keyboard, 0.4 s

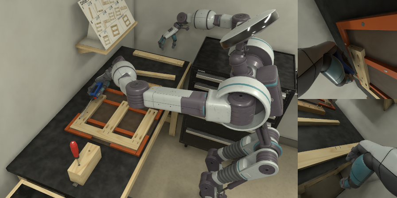R 185 1088 1861, 0 100 -1, -96 0 -28, 69, tips 21 13 153, 30 103 155, 5 103 155. L -308 1085 1251, -36 29 -88, 75 -47 -46, 35, tips 23 -31 153, 29 -87 155, 6 -85 153. Base. Camera 1154, 2 66 75, 100 -3 0

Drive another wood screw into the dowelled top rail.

R> x1 L> a1 s2 x15
